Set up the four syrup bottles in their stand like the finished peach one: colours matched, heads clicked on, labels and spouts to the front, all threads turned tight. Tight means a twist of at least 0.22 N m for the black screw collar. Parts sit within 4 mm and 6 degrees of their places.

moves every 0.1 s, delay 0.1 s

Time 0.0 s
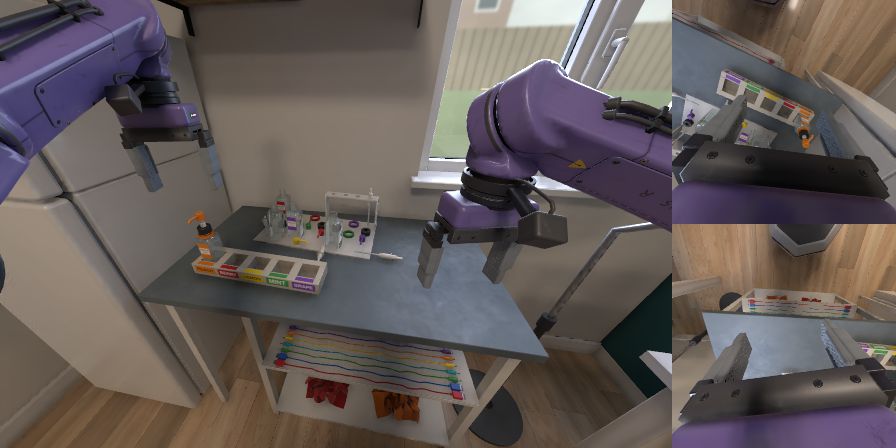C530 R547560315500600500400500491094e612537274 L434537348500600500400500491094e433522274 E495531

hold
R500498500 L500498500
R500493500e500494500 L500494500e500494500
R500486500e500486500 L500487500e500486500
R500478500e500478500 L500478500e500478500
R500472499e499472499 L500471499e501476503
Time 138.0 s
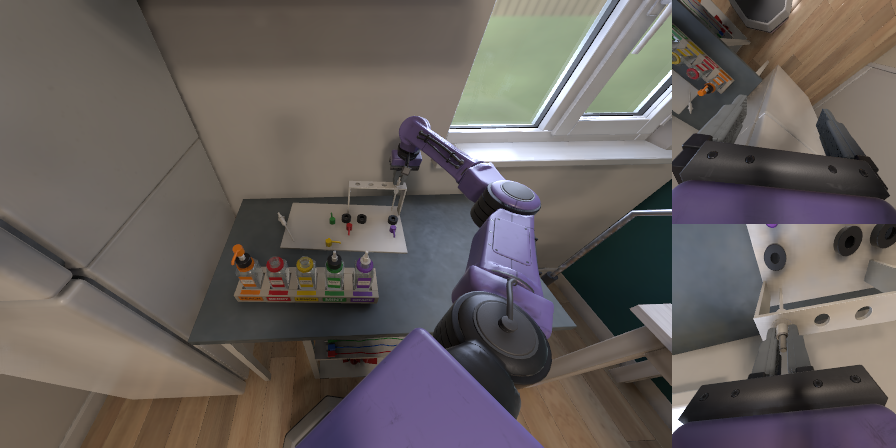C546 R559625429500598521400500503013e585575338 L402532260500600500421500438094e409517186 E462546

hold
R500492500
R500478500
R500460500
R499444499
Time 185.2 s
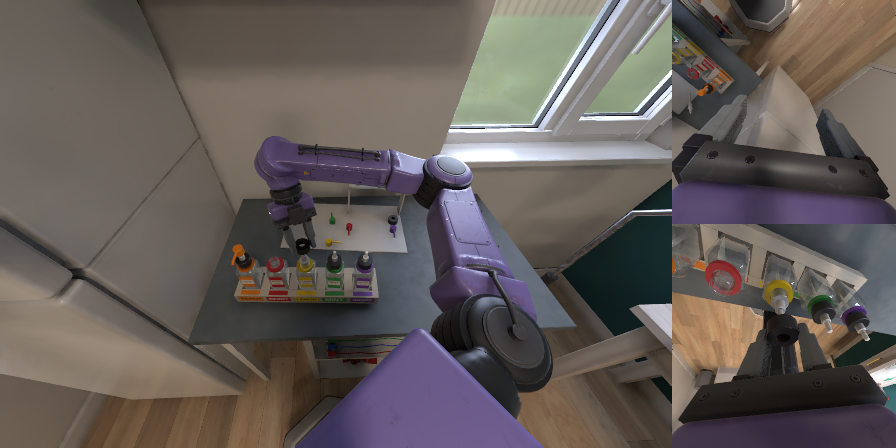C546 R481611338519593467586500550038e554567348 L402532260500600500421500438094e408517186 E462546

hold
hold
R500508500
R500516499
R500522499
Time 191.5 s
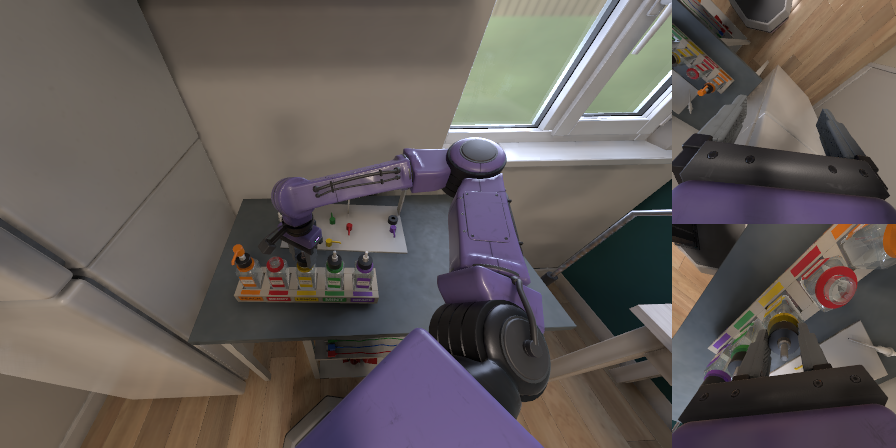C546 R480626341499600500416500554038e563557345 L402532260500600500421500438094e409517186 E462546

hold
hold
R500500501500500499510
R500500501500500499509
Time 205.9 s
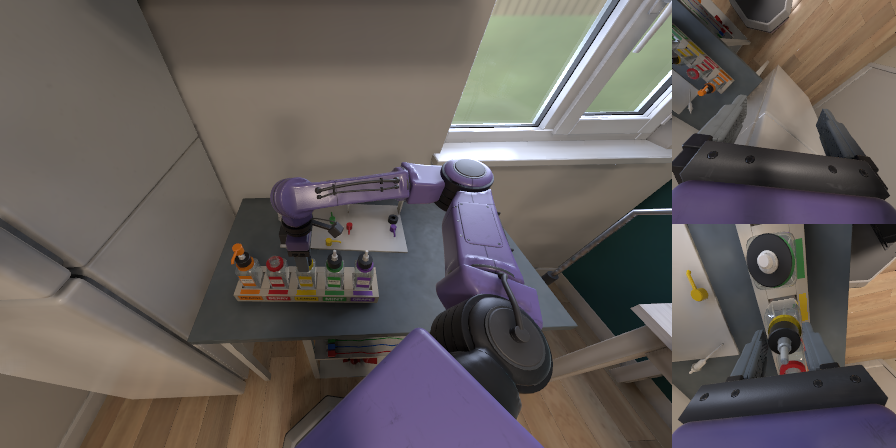C546 R480626341500600500511500401047e564568346 L402532260500600500421500438094e409517186 E462546

R500500500500427500500
R500500500500427500500e501513501
R500500500500427500500
R501501500500427500500e501514501
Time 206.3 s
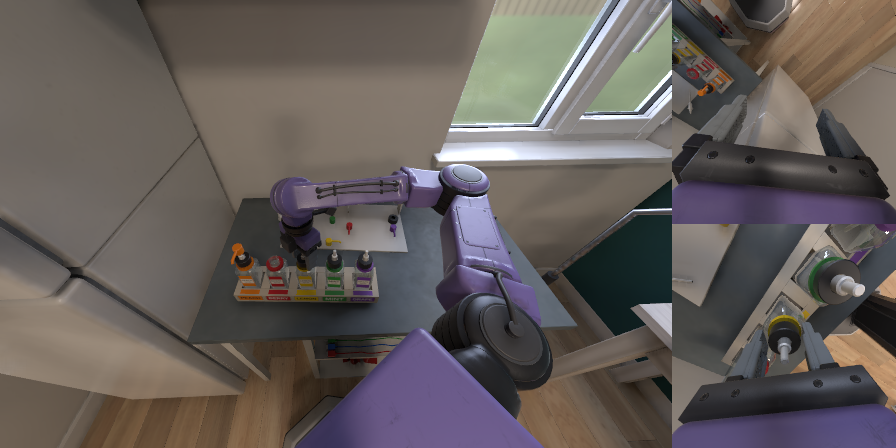C546 R480627341500600500586500449047e564573347 L402532260500600500421500438094e409517186 E462546

R500500500500428500500
R500500500500428500500e500515500 Le501500500
R500500500500427500500
R500500499500427500500
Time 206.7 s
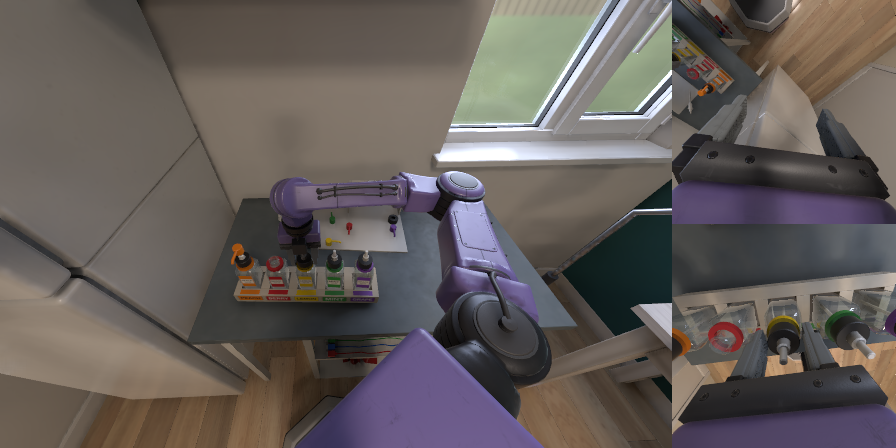C546 R480627341500600500596500528047e563577347 L402532260500600500421500438094e409517186 E462546

R500500500500427500500e500514499
R500500500500428500500
R500500500500432500500
R500501500500439500483e500513499
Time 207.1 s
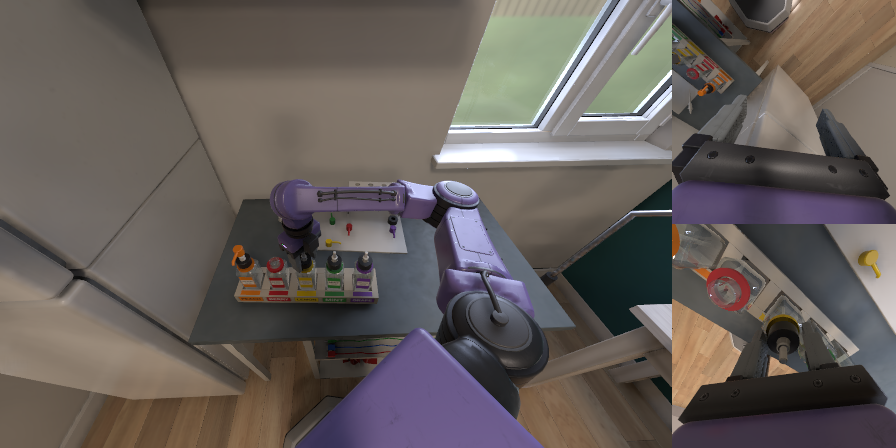C546 R480628341500600500546500589047e563582346 L402533260500600500421500438094e408518186 E462546

R500500500500458500500
R500500500500477500500
hold
R500500500500501500500
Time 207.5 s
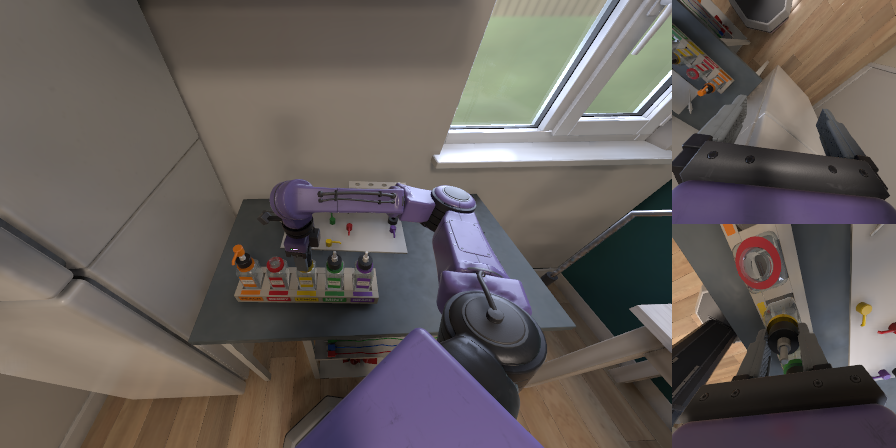C546 R480628341500600500510500599038e563584346 L402533260500600500421500438094e408517186 E462546

R500500500500518500490
R500501500500536500500
R501501500500554500500e502489501
R501501500500564501500
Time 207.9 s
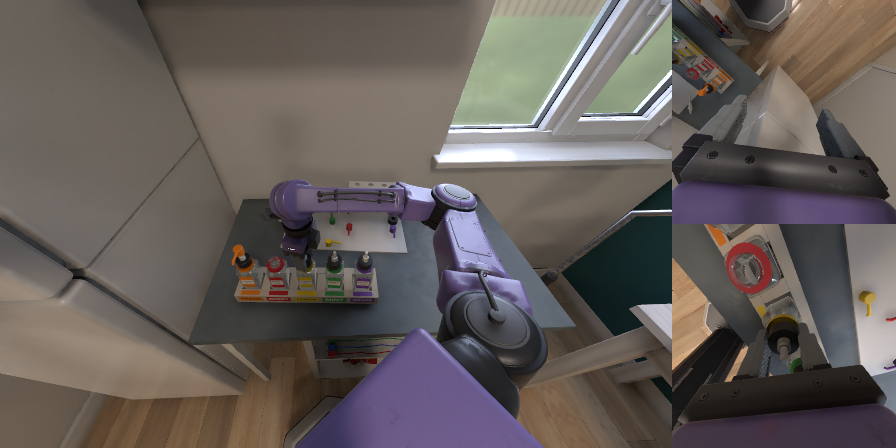C545 R480628341500600500540500592038e563582347 L402533260500600500421500438094e409517186 E462546

R501501500500569501500e502490500
R500501500500571500500
R500501500500571500500
R500501500500572500500e501489500
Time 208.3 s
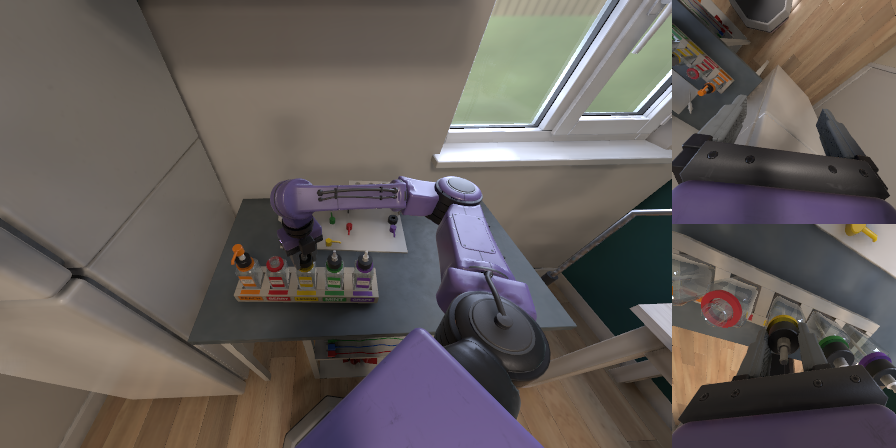C546 R480627341500600500593500537038e563577347 L402532260500600500421500438094e409517186 E462546

R500501500500572500500
R500501501500572500500
R500501501500571500500e500491500
R500501501501571500500
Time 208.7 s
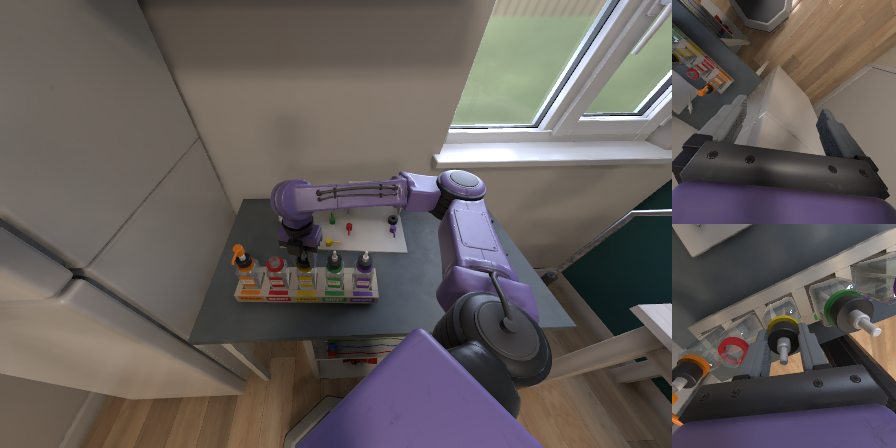C545 R480628341500600499591500458038e564574347 L402532260500600500421500438094e409517186 E462546

R500501500501572500500
R500501501501572500500e500488499
R500500501501572500500
R501500501501571500500e500490499
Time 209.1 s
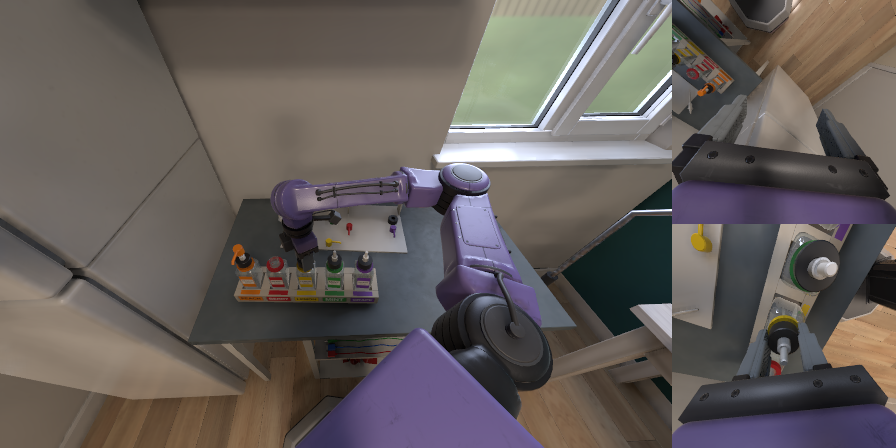C545 R480627341500600499533499405038e564569347 L402532260500600500421500438094e409517186 E462546

R501500501501572500500
R501500501501572500500e499489499
R500500501500572499500
R500500501500571499500e498488499
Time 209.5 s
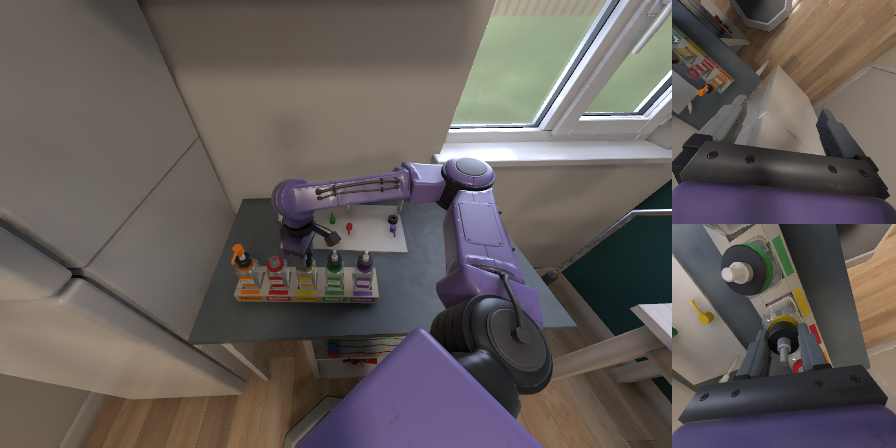C546 R480627341499600499454499411038e564566346 L402532260500600500421500438094e409517186 E462546

R500500501500571499500
R501500500500571500500e499488498
R501500500501567499500
R501500500501560499500e498491499
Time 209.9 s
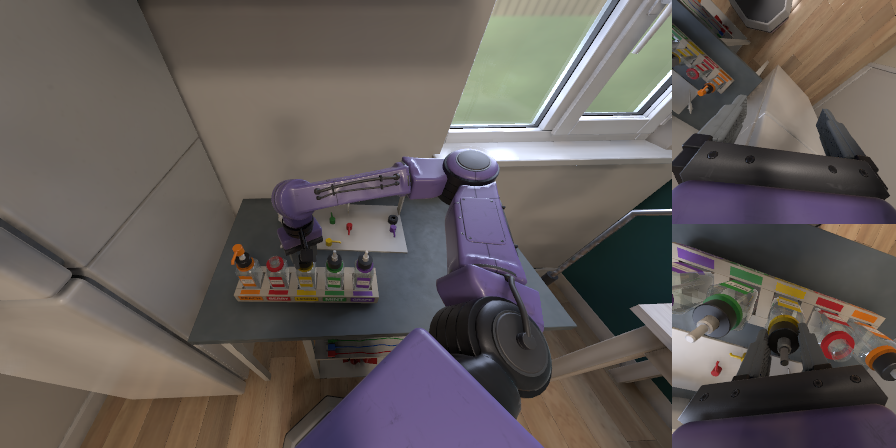C546 R480627341499600500405499470038e564562346 L402532260500600500421500438094e409517186 E462546

R501500500500542499500
hold
hold
R501500501
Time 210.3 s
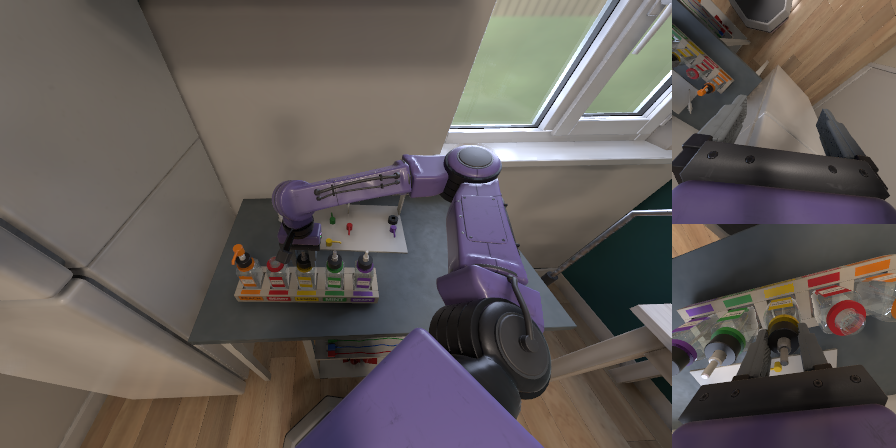C546 R480628341499600500400499506038e564561345 L402532260500600500421500438094e409517186 E462546

hold
hold
R501500501500505499500
R501500501500508499500
R501500501500508499500
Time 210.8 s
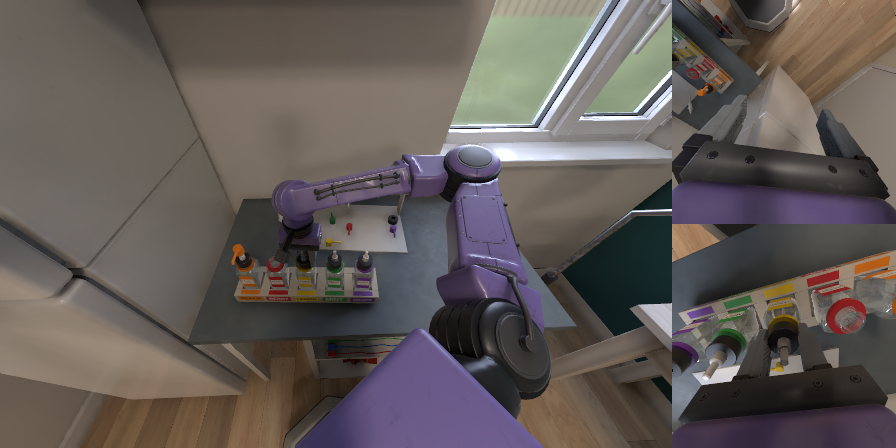C546 R480628341499600500400499510038e563560345 L402532260500600500421500438094e409517186 E462546

hold
hold
hold
R501500501500505499500
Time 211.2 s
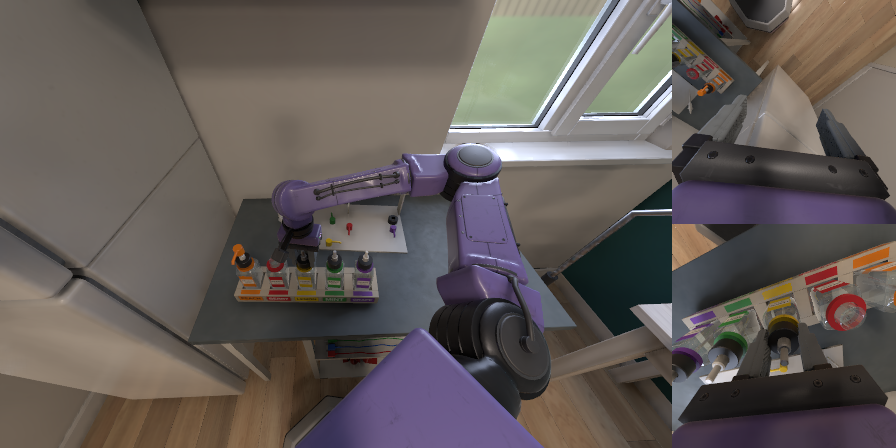C546 R480628341499600500401499514038e563560345 L402532260500600500421500438094e409517186 E462546

R501500501500508499500
R501500501500508499500
hold
hold
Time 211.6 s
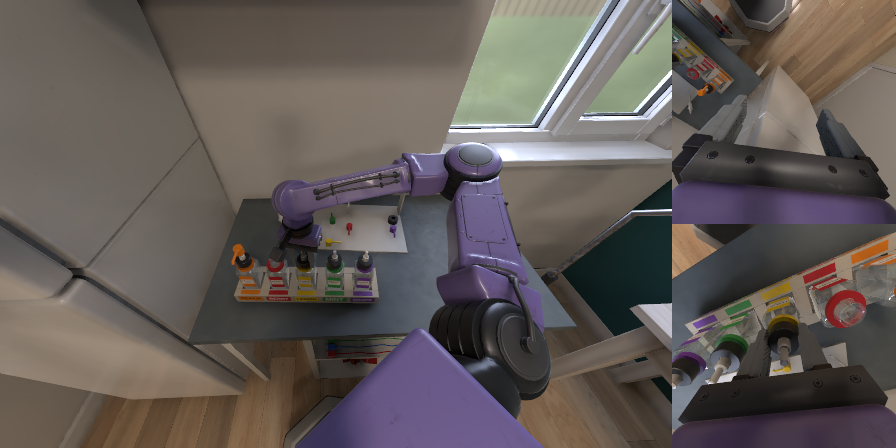C545 R480628341500600500402500520038e563560345 L402532260500600500421500438094e409517186 E462546

hold
R501500501500501499511
hold
hold
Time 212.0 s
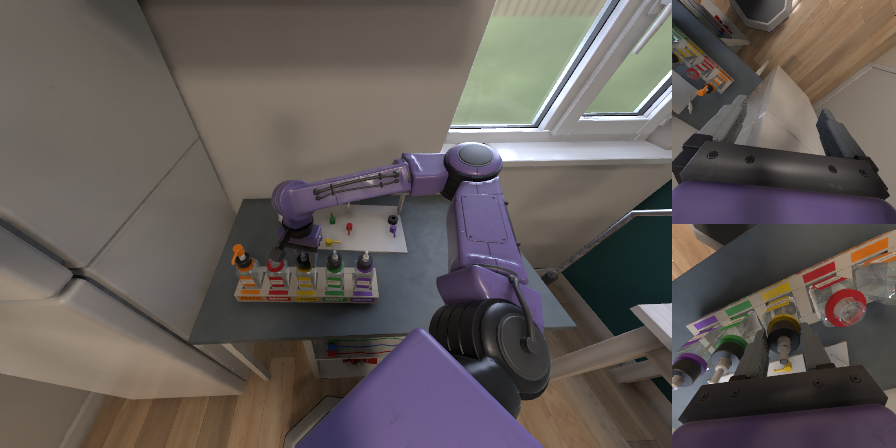C546 R480628341500600500402500521049e563559345 L402532260500600500421500438094e409517186 E462546

hold
hold
hold
R501486501500499500500
R502474505500495500500e506493497
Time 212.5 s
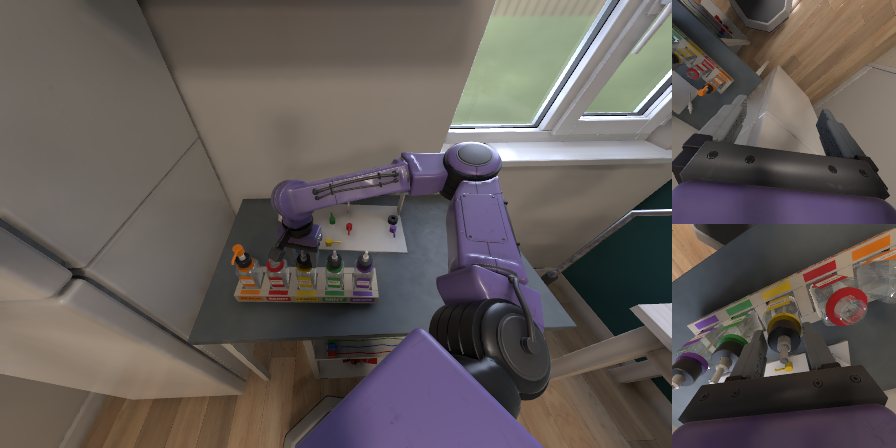C546 R480627341500600500402501521049e563559345 L402532260500600500421500438094e409517186 E462546

R507465520500481501500e512496496
R513469536500465500500e515504497
R518488551500451500500e516515499
R521511560500443500491e513524501
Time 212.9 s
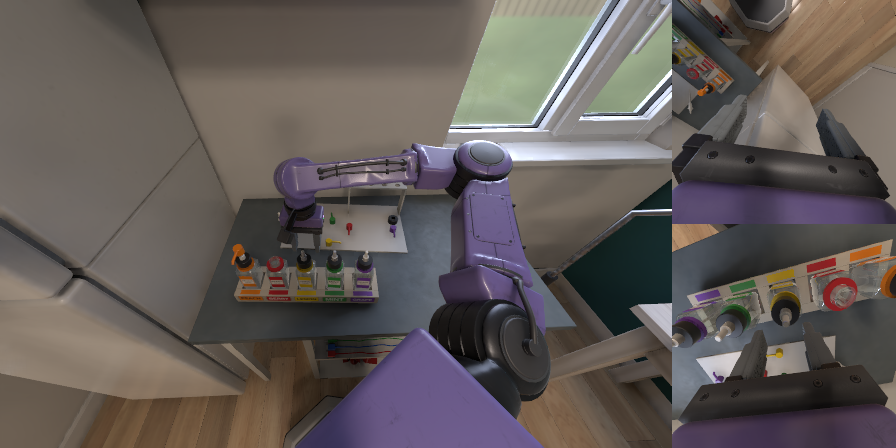C545 R483617350500600500400500491049e567559344 L402532260500600500421500438094e409517186 E462546

R522532563500440500500e510529502
R522545564501440500500e507529502
R521554560501443500500e501529503
R520559555501447500500e498528503
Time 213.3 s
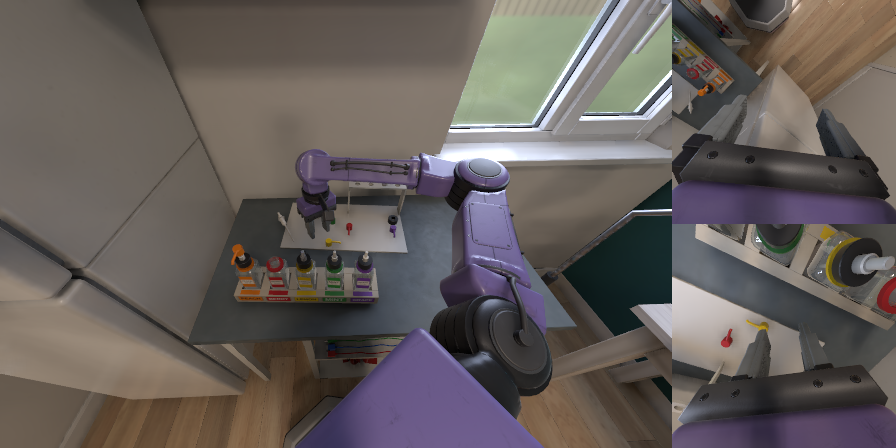C546 R490629370500600499427499431040e569568345 L402532260500600500421500438094e409517186 E462546

R516558544501458500500e495525504
R512554532501469500500e494522502
R506542519502481500500
R502530509
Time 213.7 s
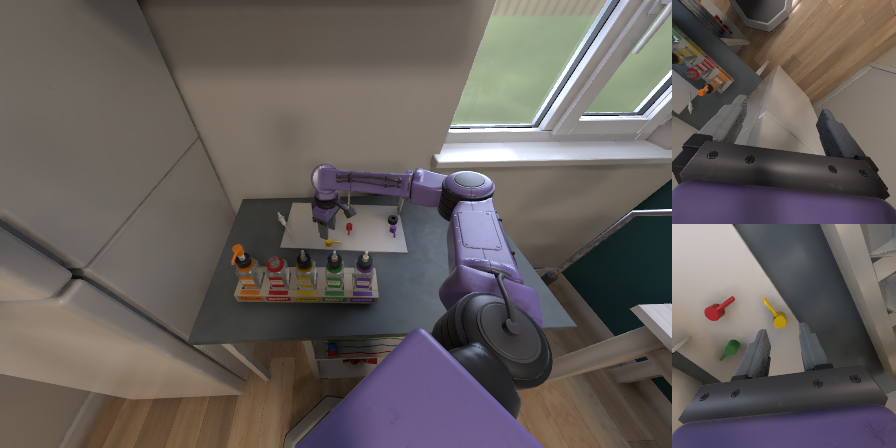C546 R494647383500600499460499408040e567576346 L402532260500600500421500438094e409517186 E462546

R500517503
R500510500
hold
hold
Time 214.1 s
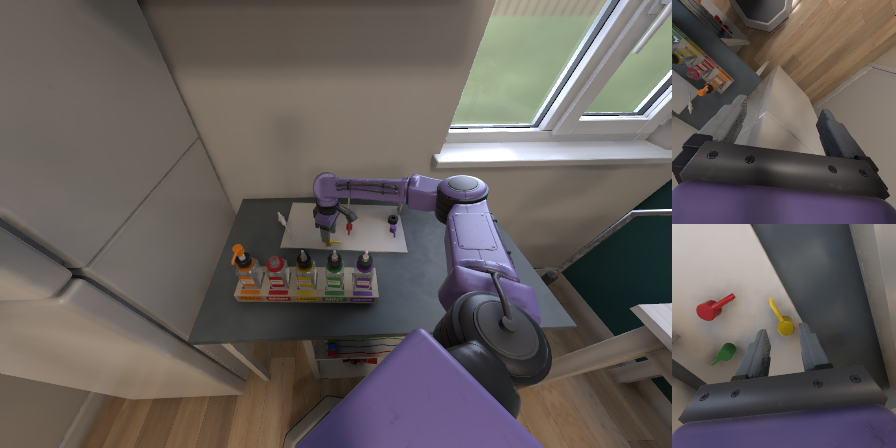C546 R494651384500600500463500407040e567577346 L402532260500600500421500438094e409517186 E462546

hold
hold
R500509499500501500500
R499518498
R500523498499501500500
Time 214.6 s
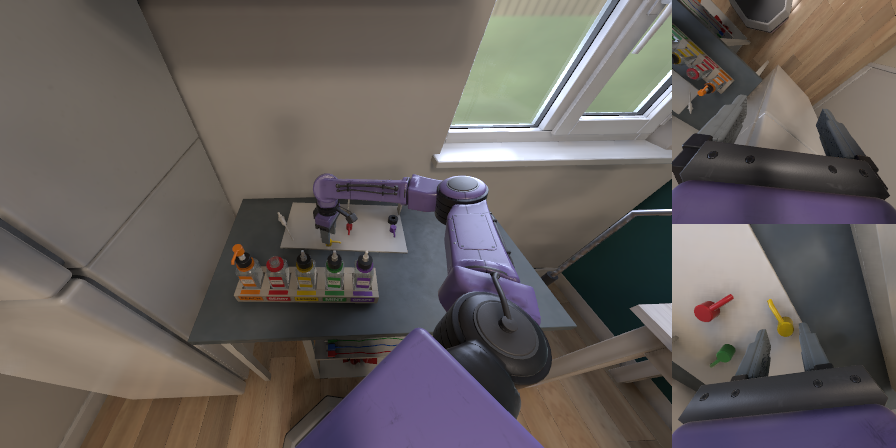C546 R494654383500600500463500407040e567578346 L402532260500600500421500438094e409517186 E462546

R500521499
R500514499
R500509500
hold
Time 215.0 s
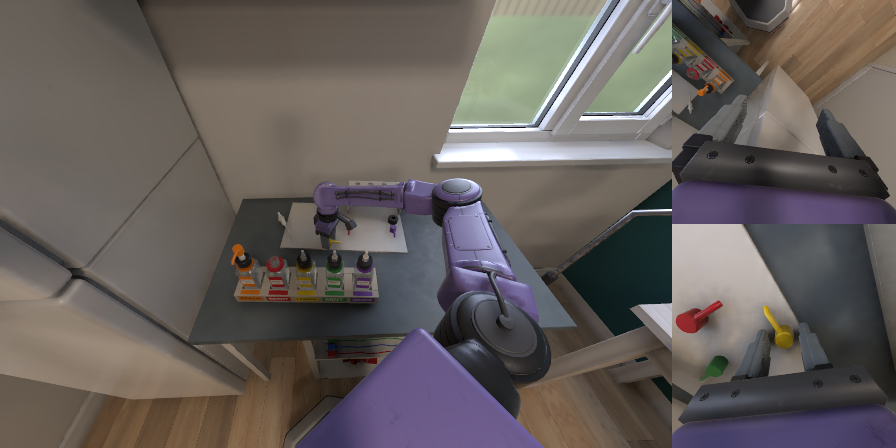C546 R494659383500600499462499407040e566579346 L402532260500600500421500438094e409517186 E462546

R500502500
hold
hold
R500500500500501500460
hold
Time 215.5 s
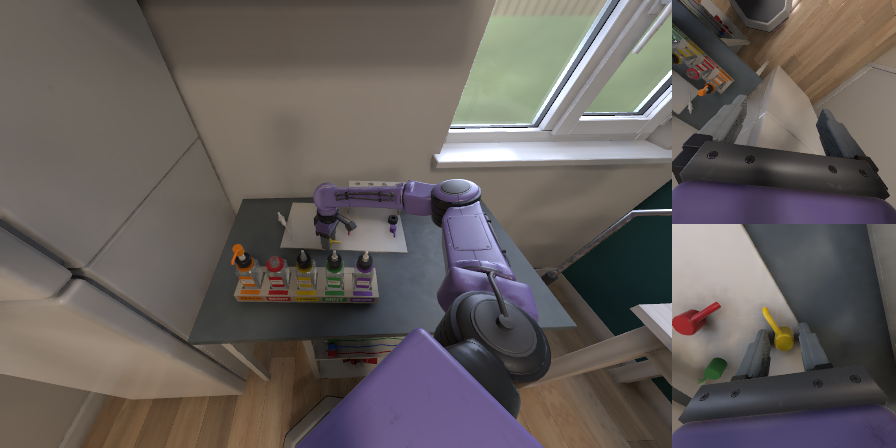C546 R494660383500600499462500407040e565580346 L402532260500600500421500438094e409517186 E462546

hold
hold
R499491498501501500500
R498476494501504500500e508493498
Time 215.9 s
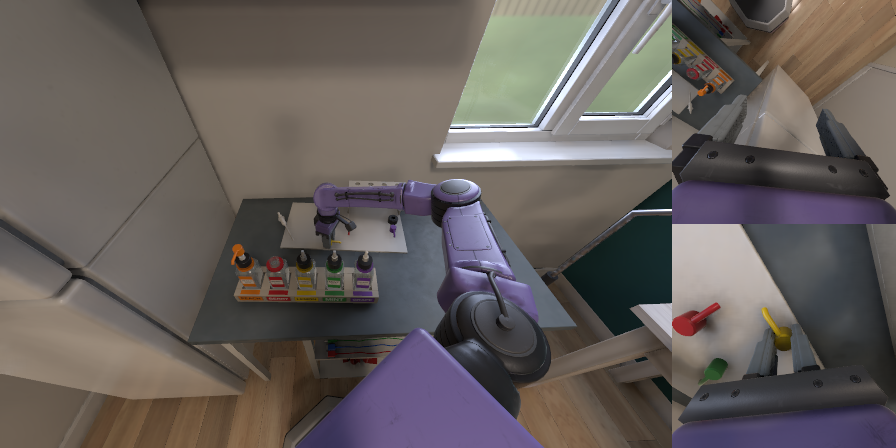C546 R494660383500600499461500408022e565580346 L402532260500600500421500438094e409517186 E462546

R494456484500514500500e509488498
R490439470500527500500
R485430456499539500500
R481427446499548500500
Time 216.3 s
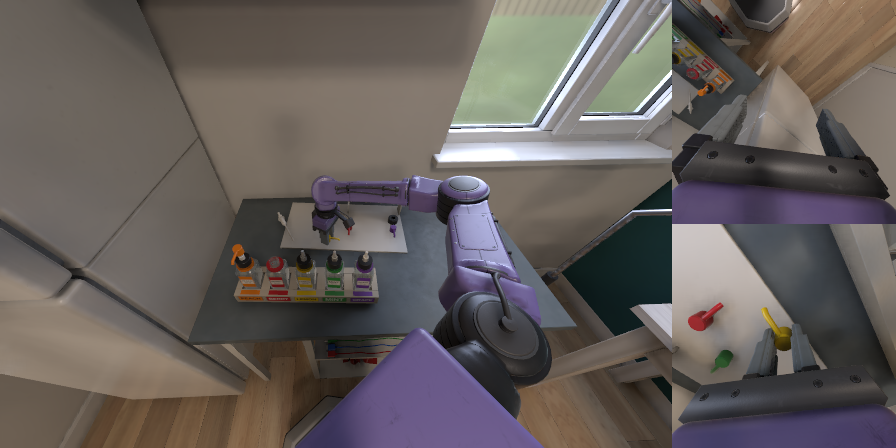C546 R493649379500600500450500413022e568577345 L402532260500600500421500438094e409517186 E462546

R479429440499553500500
R479431437499556500500e493466498
R479436437499556499500
R479443438499555500500
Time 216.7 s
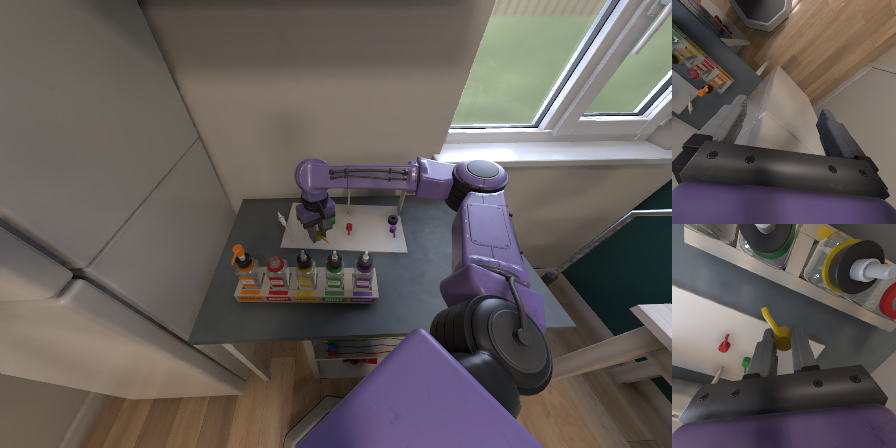C546 R486623359499600501408500460022e568563344 L402532260500600500421500438094e409517186 E462546

R482460446499548500500
R487481460499535500500
R493498476499522500500
R497505489e495500501
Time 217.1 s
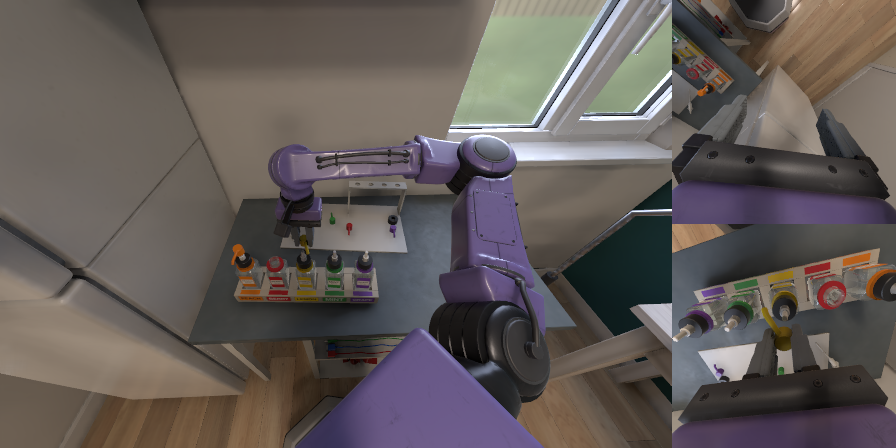C545 R481611343500600501400500506022e565555344 L402532260500600500421500438094e409517186 E462546

R499506497
hold
hold
R500500499
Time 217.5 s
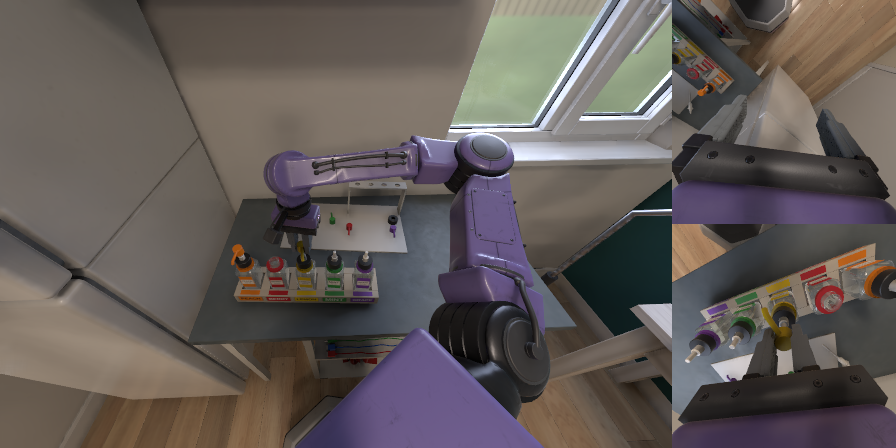C546 R480613340500600500401500515022e564555344 L402532260500600500421500438094e409517186 E462546

hold
hold
R500503500
R500507500
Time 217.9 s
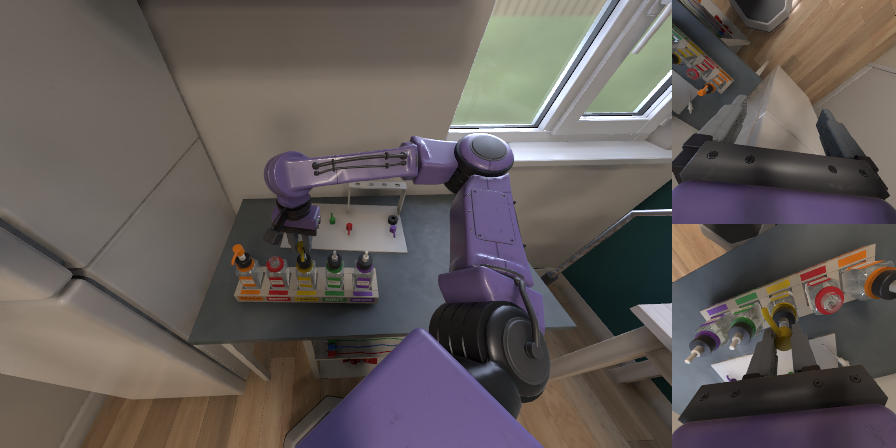C546 R480613340499600500401499515022e564555344 L402532260500600500421500438094e409517186 E462546

R500509500
R500508500500501499500
R500505500500507500500
R500504500499513500500
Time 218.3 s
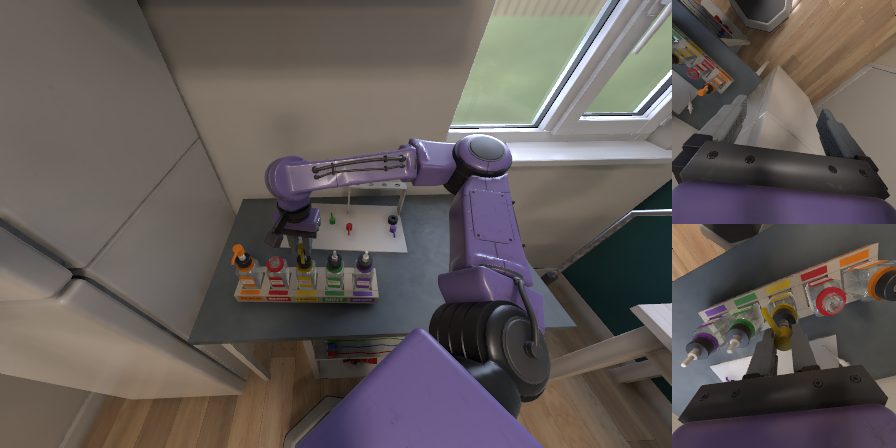C546 R480615341500600500401500517022e563555344 L402532260500600500421500438094e409517186 E462546

R500504500499517500500
R500506500500517500500
R500513500500513500500e498503501
R500520500e498507502
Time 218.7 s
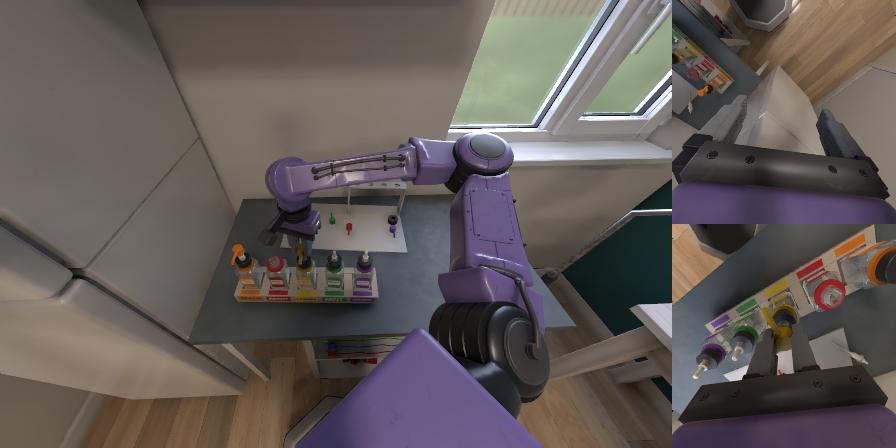C545 R480616341500600500405500532022e563554344 L402532260500600500421500438094e409517186 E462546

R500520500e498510503
hold
R500515500499500499500
R500512500
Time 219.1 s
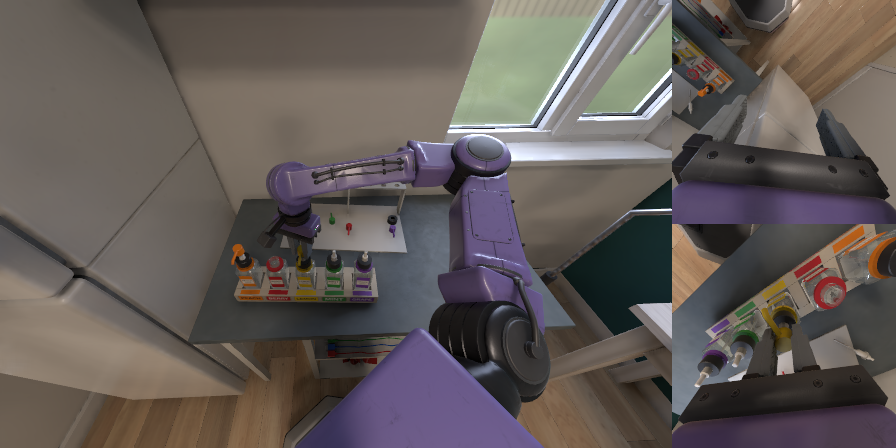C545 R479618341499600501407499536022e563555345 L402532260500600500421500438094e408517187 E462546

R500504500
R500495500
R500493500
R500492500
R500493499
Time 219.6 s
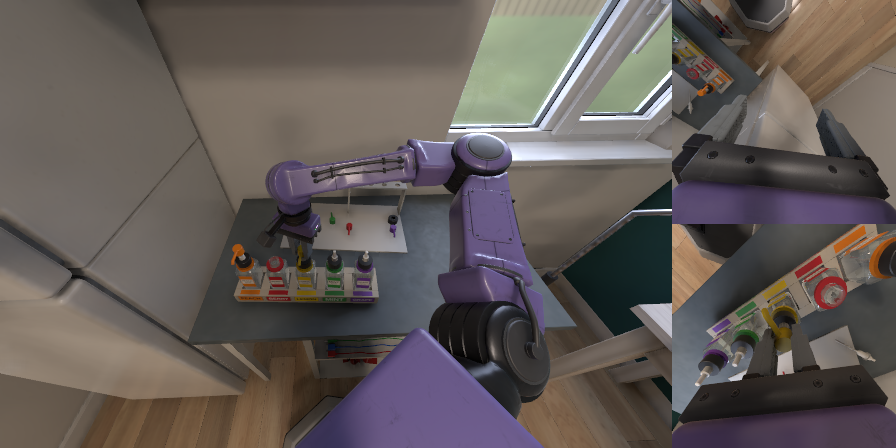C546 R480616340500600500407500536022e563554343 L402532260500600500421500438094e409517186 E462546

hold
hold
hold
hold
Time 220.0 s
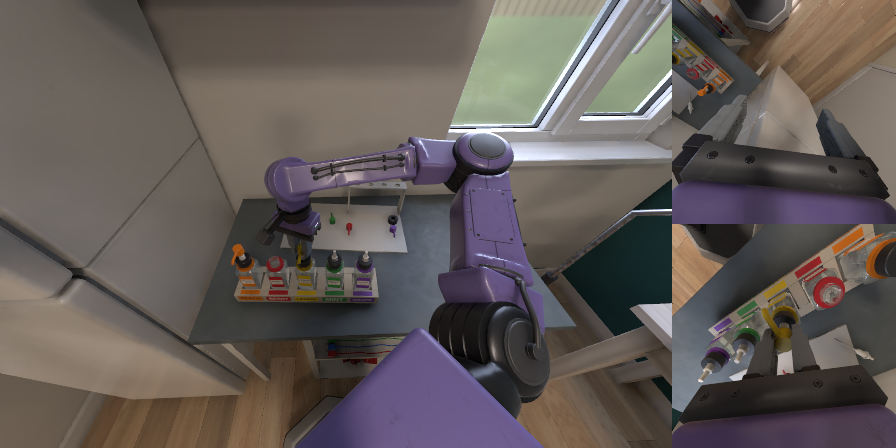C546 R480615340500600500407500536022e563554344 L402532260500600500421500438094e409517186 E462546

hold
R500500500
R500504500
R500509500
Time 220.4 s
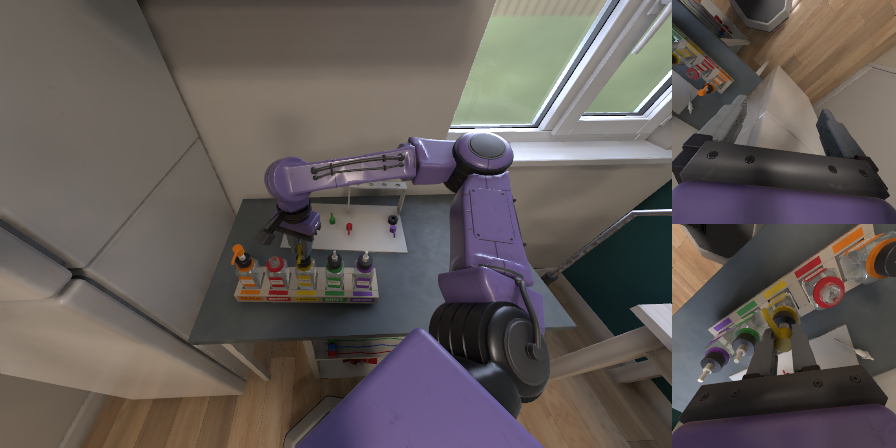C546 R480616340500600500407500536022e563554344 L402532260500600500421500438094e409517186 E462546

R500509500
R501506500500500500511
hold
hold
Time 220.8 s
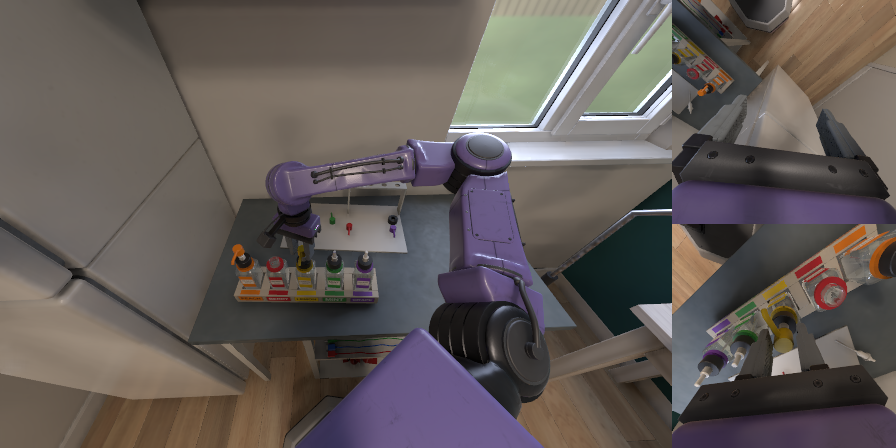C546 R480618340500600500407500536033e563555344 L402532260500600500421500438094e409517186 E462546

hold
hold
hold
R500485503
R502473509500499500500e504494497
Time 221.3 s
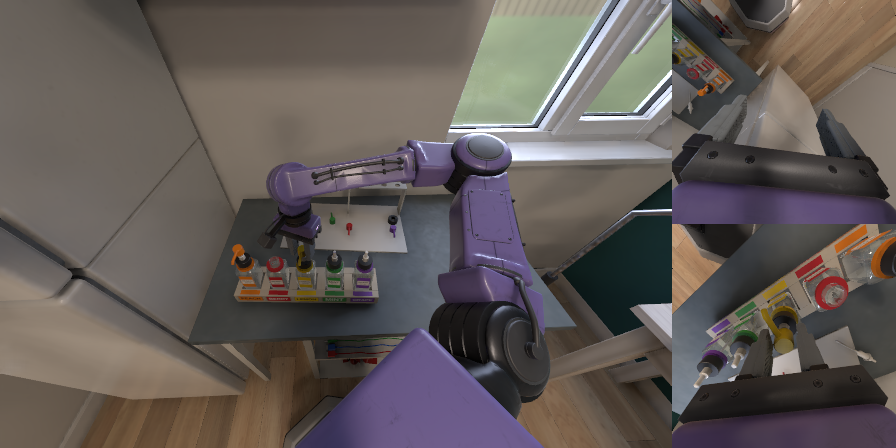C546 R480618340500600500407500536033e563555344 L402532260500600500421500438094e409517186 E462546

R507469531500496500500e508497497
R513479553500493500500e511506499
R518500571500491500500e510515502
R520521577500491500506e506521504
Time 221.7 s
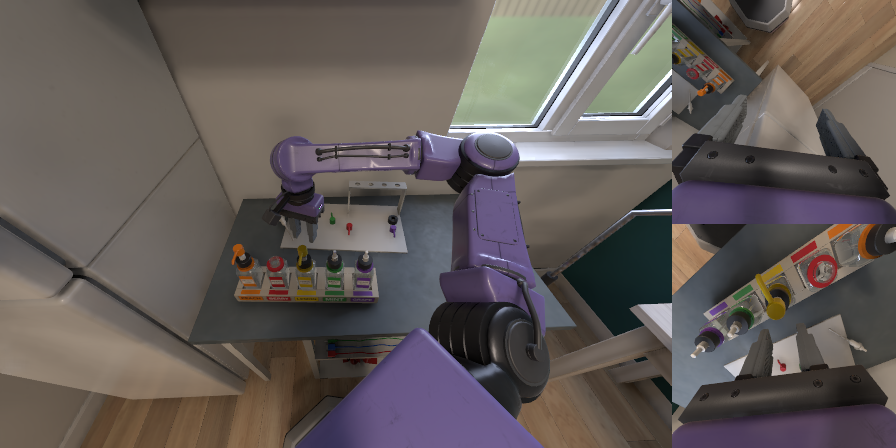C545 R483610354500600500405500531033e566555344 L402532260500600500421500438094e409517186 E462546

R521536579500491500500e501525506
R521544578501491500500
R520546577501490500500
R520548576502490500500
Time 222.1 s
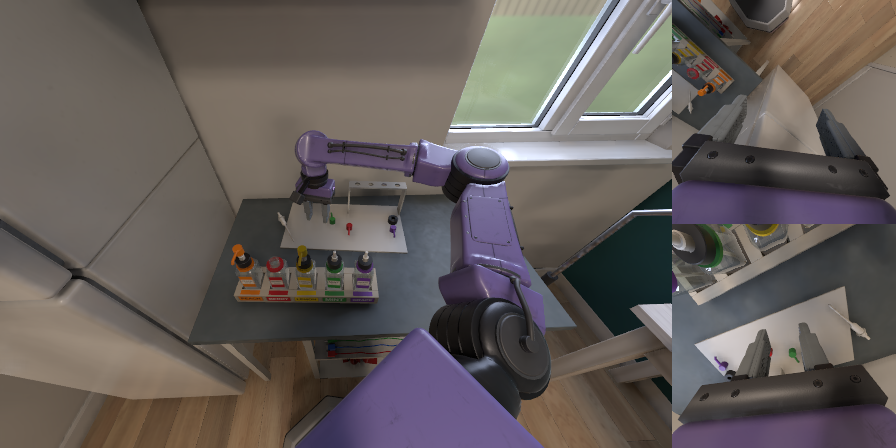C546 R489622379500600499402500521039e565563345 L402532260500600500421500438094e409517186 E462546

R519550574502491500500
R519552572502491500500e471527509
R516554562501492500500e469531507
R513552551501494500500
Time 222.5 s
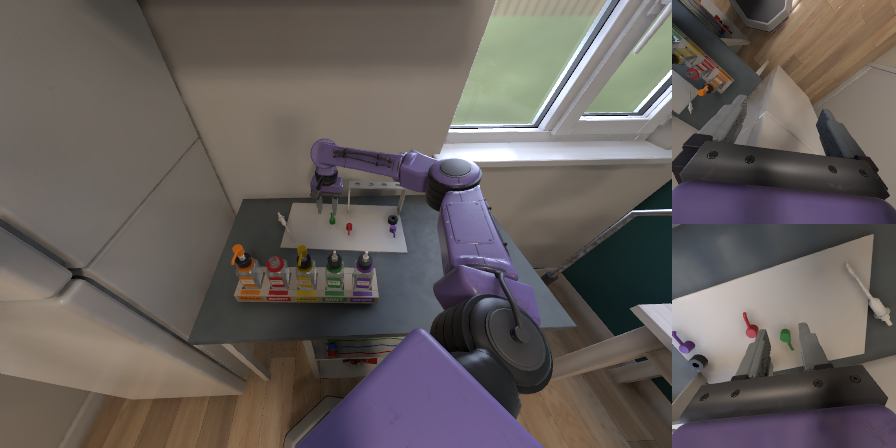C546 R494636400500600499401500512039e560568347 L402532260500600500421500438094e409517186 E462546

R509544533501496500500
R505532520
R502520509
R500512503
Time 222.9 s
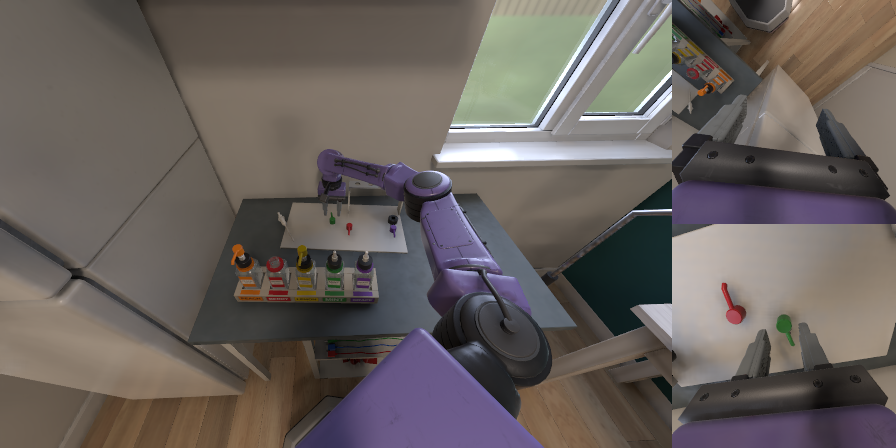C546 R497650411500600499400500507039e549577348 L402532260500600500421500438094e409517186 E462546

hold
hold
hold
hold
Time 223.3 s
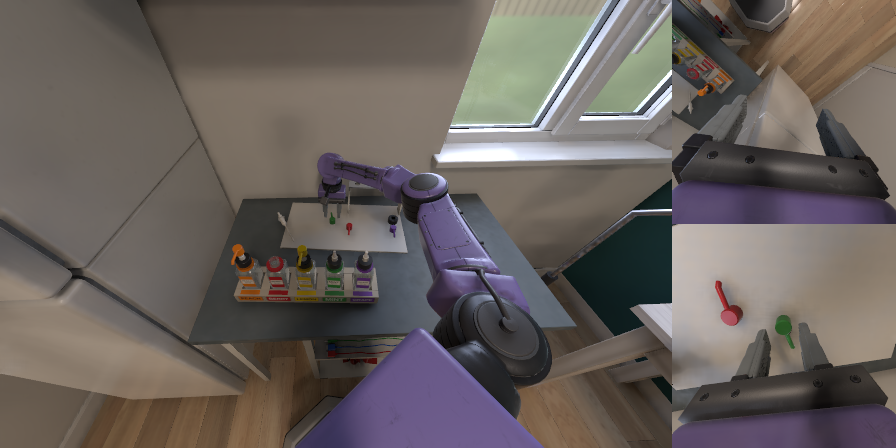C546 R497652412500600500400500507039e549578349 L402532260500600500421500438094e409517186 E462546

hold
R500509500501498500500
R500517500501496500500
R500522499
R500520500
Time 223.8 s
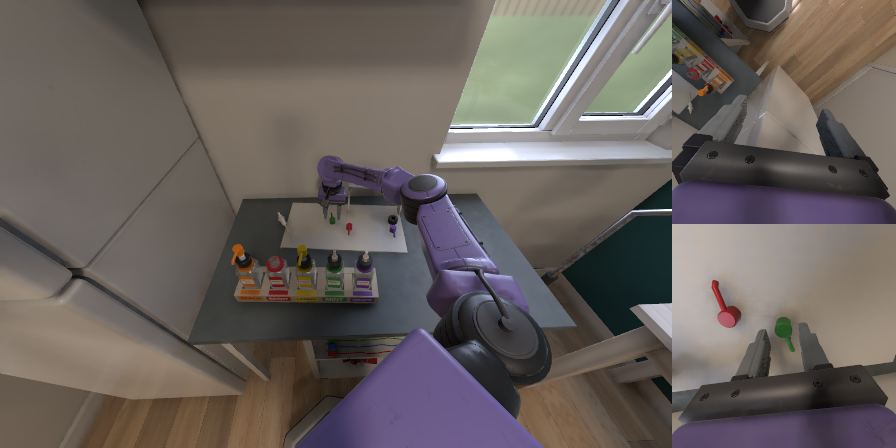C546 R497656412500600500400500504039e548579349 L402532260500600500421500438094e409517186 E462546

R500515500
R500509500
hold
hold
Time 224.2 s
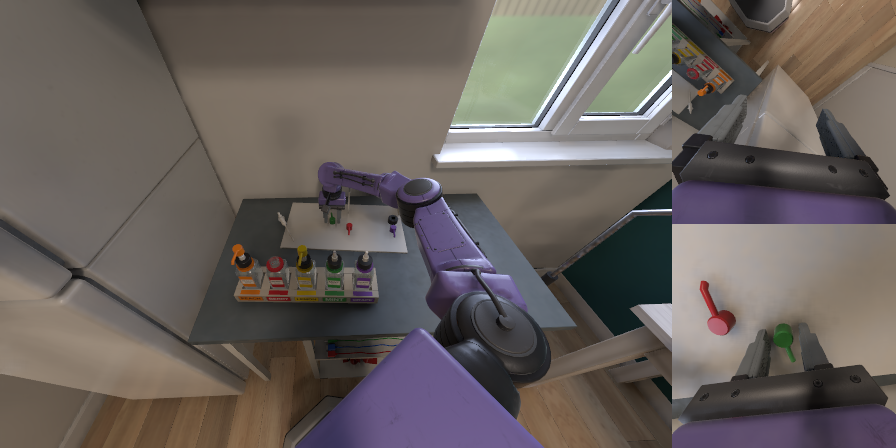C546 R497660412500600500400500503039e547581348 L402532260500600500421500438094e409517186 E462546

hold
R500501499500501500500
R500500498499502500500
hold
hold
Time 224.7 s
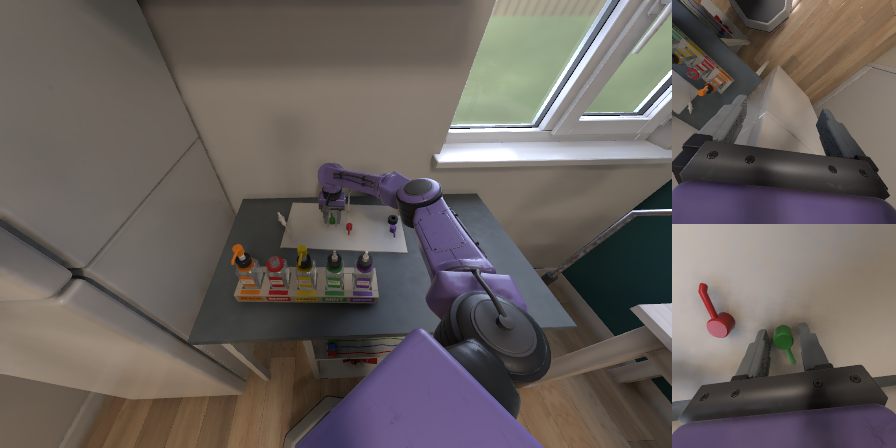C546 R497660411500600500400500505039e547581348 L402532260500600500421500438094e409517186 E462546

R500500499
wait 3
R501500501500499500500
R501500502501498500500
hold
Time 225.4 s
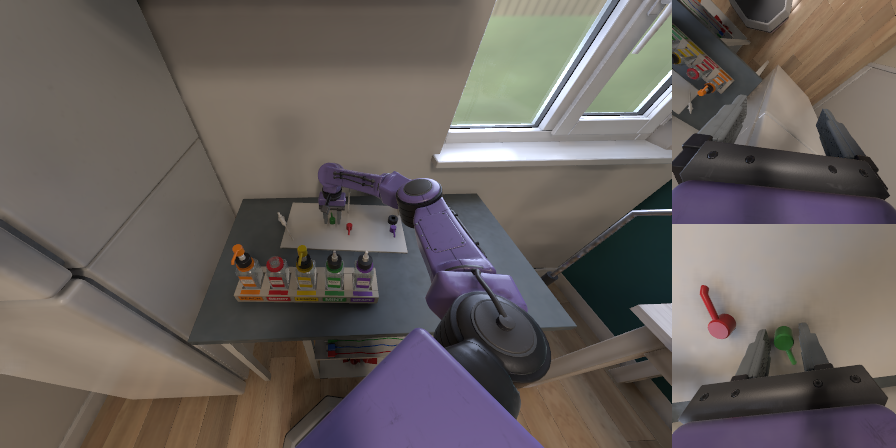C546 R497660411500600500400500505039e547581348 L402532260500600500421500438094e409517186 E462546

hold
hold
R500490500
R500481499500501500500
R500477499
